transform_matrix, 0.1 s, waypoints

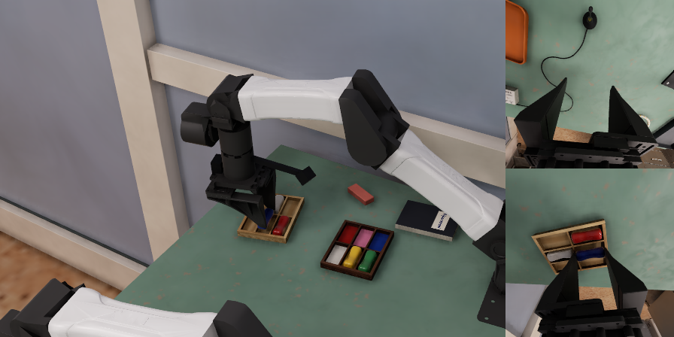R 501 -278 37, -1 0 -100, -14 99 0, 48. L 398 296 114, -5 0 -100, -3 100 0, 75. Camera -78 725 1002, 41 -69 -60, -89 -45 -9
right matrix: -0.990 -0.139 -0.007 0.501 -0.139 0.990 0.003 -0.278 0.006 0.004 -1.000 0.037; gripper: 0.048
left matrix: -0.998 -0.027 -0.051 0.398 -0.026 1.000 -0.003 0.296 0.051 -0.002 -0.999 0.114; gripper: 0.075

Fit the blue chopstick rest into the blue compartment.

right matrix: -0.990 -0.140 -0.013 0.497 -0.141 0.990 0.006 -0.278 0.012 0.007 -1.000 0.045; gripper: 0.044
left matrix: -0.998 -0.026 -0.051 0.398 -0.026 1.000 -0.003 0.296 0.051 -0.002 -0.999 0.114
